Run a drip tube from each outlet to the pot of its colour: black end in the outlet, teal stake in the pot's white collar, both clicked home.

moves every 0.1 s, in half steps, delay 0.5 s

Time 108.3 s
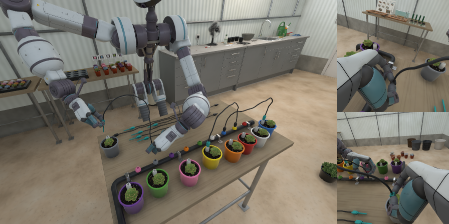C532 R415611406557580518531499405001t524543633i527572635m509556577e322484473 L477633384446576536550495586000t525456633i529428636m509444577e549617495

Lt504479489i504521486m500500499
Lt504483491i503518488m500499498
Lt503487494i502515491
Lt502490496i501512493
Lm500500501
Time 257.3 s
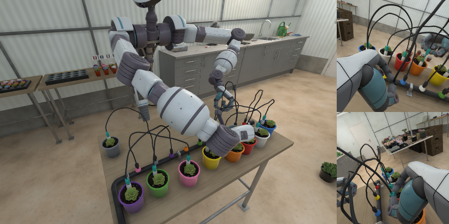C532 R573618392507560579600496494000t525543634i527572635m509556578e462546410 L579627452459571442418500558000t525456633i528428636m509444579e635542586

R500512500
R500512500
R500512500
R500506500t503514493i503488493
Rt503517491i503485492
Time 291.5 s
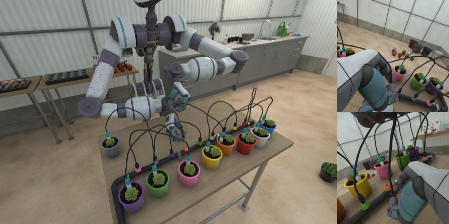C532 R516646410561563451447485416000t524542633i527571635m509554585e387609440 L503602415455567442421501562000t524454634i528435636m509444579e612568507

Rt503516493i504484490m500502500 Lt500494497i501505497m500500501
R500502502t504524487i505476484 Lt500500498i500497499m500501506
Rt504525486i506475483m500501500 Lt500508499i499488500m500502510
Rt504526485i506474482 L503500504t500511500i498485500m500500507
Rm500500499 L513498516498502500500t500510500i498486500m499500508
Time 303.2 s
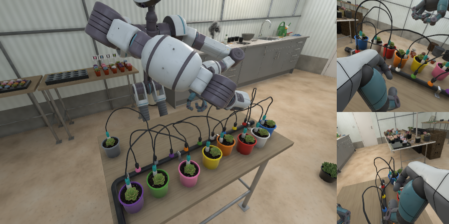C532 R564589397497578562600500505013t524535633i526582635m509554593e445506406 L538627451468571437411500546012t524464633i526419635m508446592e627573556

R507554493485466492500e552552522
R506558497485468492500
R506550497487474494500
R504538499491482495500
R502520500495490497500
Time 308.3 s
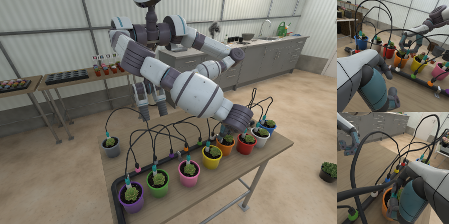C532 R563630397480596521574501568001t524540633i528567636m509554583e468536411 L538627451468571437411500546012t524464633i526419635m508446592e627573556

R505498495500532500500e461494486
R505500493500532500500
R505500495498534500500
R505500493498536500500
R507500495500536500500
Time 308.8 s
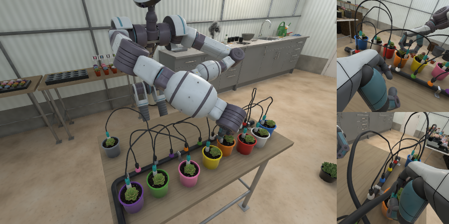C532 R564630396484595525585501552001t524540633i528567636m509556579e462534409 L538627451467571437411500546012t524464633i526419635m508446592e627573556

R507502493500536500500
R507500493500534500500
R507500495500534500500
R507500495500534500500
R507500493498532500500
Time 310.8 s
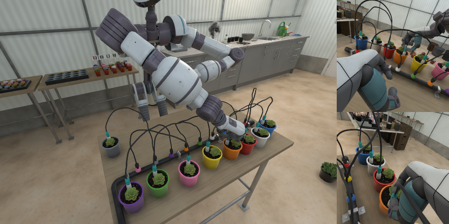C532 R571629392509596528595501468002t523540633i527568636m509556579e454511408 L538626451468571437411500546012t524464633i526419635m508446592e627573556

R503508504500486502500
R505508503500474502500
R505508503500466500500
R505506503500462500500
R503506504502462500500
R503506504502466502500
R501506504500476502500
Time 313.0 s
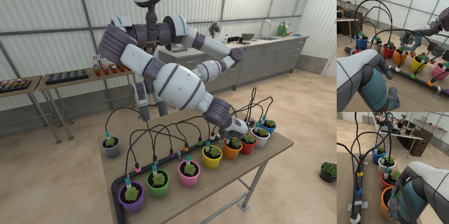C532 R571628392502595530600501491001t523540633i527568637m509556579e452522406 L538626451468571437411500546012t524464633i526419635m508446592e627573556

R498500500498530500500
R498500498500526500500
R499498496500522500500
R499500496502516500500
R500500498502508500500
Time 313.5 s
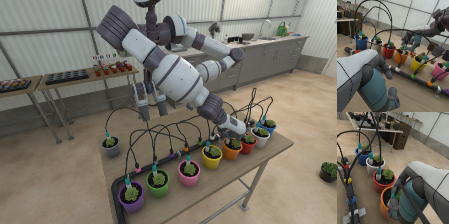C532 R572628392510596528593501464001t523540633i527568637m509556579e455509408 L538627451468571437411500546012t524464633i526419635m508446592e627573556

R500500498
hold
hold
hold
R501500504
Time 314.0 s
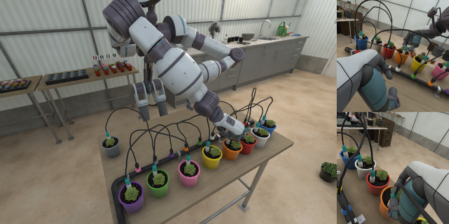C532 R572628391516595527584501446001t523540633i527568637m509556579e461499413 L538627451468571437411500546012t524464633i526419635m508446592e627573556

R499502506
R499504508
R499504508
R499504506
hold
hold
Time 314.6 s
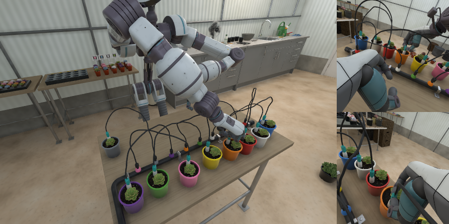C532 R572628392516595527584501446001t523540633i527568637m509556579e462499413 L538627451468571437411500546012t524464633i526419635m508446592e627573556

R500502500
hold
hold
Rt504520490i505481487m500499501
R500502500502500500500t503510495i502493493m500498506
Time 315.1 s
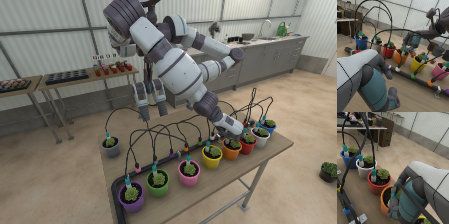C532 R571629393516595527584501446001t523540633i527568637m509556579e462499413 L538627451468571437411500546012t524464633i526419635m508446592e627573556

Rt501499500i499508498m500501509
R500500500500500500500t501494501i498513499m500499511
Rt501493501i498514499m500499508
Ri499508500
Rt500499500i500502500
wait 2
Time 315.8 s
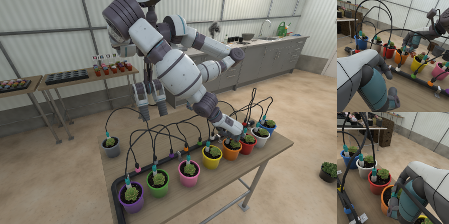C532 R571630393517595527584501446003t524540633i527572635m509556586e461500412 L538627451468571437411500546012t524464633i526419635m508446592e627573556

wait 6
R493498485498488500500t500498499i499501500
R489494469500474500500t500495499i499504500
R488492455504464497500t500496500
R497488456508460497500
R505482457508460497500e461606476
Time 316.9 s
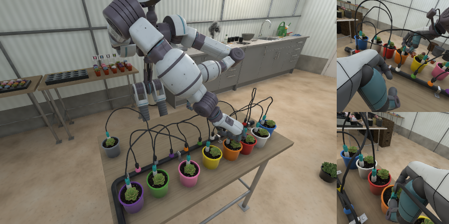C532 R571629393516595527584501446012t524535634i526582635m509554592e462499413 L538627451468571437411500546012t524464633i526419635m508446592e627573556

R514472461510460496500
R515458467512462496500
R512436474515466495500
R503414483520478497500
R497402492522488500500
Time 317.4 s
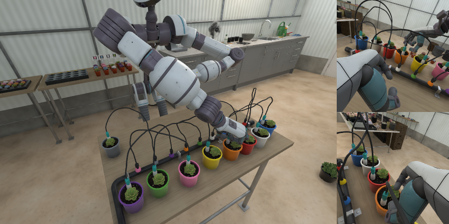C532 R570628386511594531594501466018t524531633i525586635m509554592e450514406 L538627451468571437411500546012t524464633i526419635m508446592e627573556

R493392495522494500500
R492390499524498500500
R479396506526506500500
R466400514526514500500e439442490
R447412523524524498500e400430486
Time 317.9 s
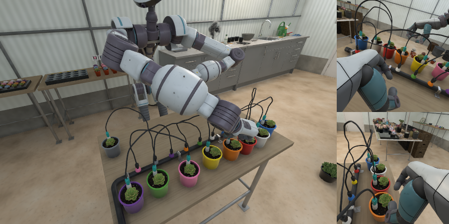C532 R571615379503590543600500495019t524531633i525586635m509554592e453528406 L538627451468571437411500546012t524464633i526419635m508446592e627573556

R434422531522530498500
R425446537522534496500
R423468539522536496500
R423486537521536494500
R423490535521534492500
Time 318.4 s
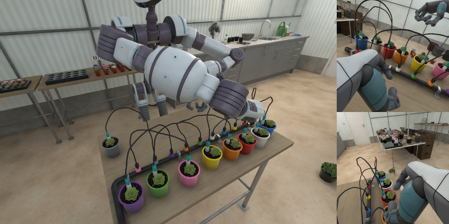C532 R567588381504580560600500493019t524531633i525586635m509554592e447519405 L538627451467571437411500546012t524464633i526419635m508446592e627573556

R417496536519536493500
R412498541515536493500
R406496546509538494500e367476539
R401500553505538495500e374456550
R400506557502538498500e387450553
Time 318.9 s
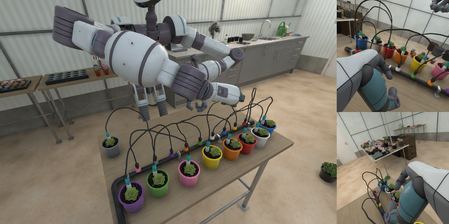C532 R551574390526567569594500465019t524531633i525586635m509554592e414507404 L538627451467570437411500546012t524464633i526419635m508446592e627573556

R403514561502536502500e394462558 Le498504498
R407522560500532502500e398486556 Le500502500
R412520557500530502500e400506555
R422528554500524502500e413524549
R433528550499520504500e424538543
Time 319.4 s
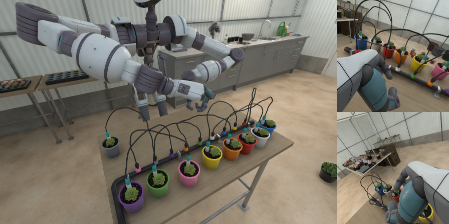C532 R530573401552557563577499436019t524531633i525586635m509554592e380502413 L538627451467571437411500546012t524464633i526419635m508446592e627573556

R450526543499514504500e435544537
R459520535499512504500
R465532530499510504500
R475510522496506503500e463532522
R484512515 Le497492496
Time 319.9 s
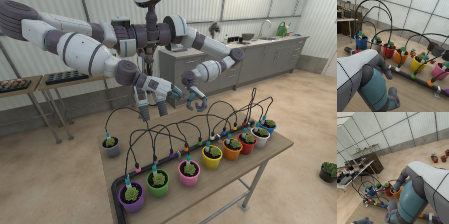C532 R508577416569557546555500417019t524531633i525586635m509554592e354501427 L538627451467570437411500546012t524464633i526419635m508446592e627573556

hold
R500502500500500500500
hold
hold
hold
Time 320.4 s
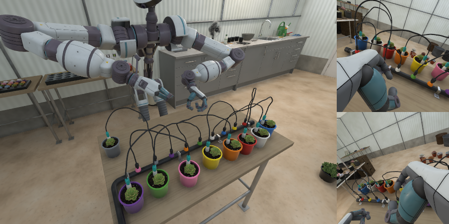C532 R498583424571560536546499411019t524531633i525586635m509554592e340512436 L538626451468570437411500546012t524464633i526419635m508446592e628573556

hold
hold
hold
hold
hold
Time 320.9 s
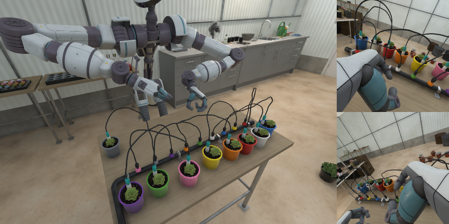C532 R497584425571560536545500411019t524531633i525586635m509554592e339513436 L538627451468571437411500546012t524464633i526419635m508446592e627573556

hold
hold
hold
hold
hold
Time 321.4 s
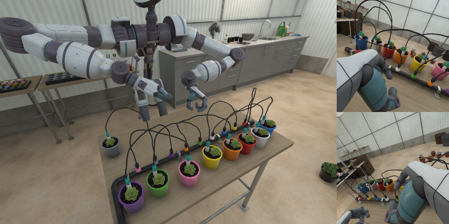C532 R497584425571560536545500411019t524531633i525586635m509554592e339513436 L538627451468571437411500546012t524464633i526419635m508446592e627573556

hold
hold
hold
hold
hold
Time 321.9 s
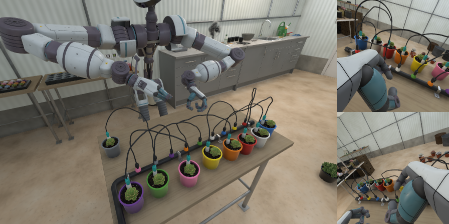C532 R497584425571560536545500411019t524531633i525586635m509554592e339513436 L538627451468571437411500546012t524464633i526419635m508446592e627573556

done
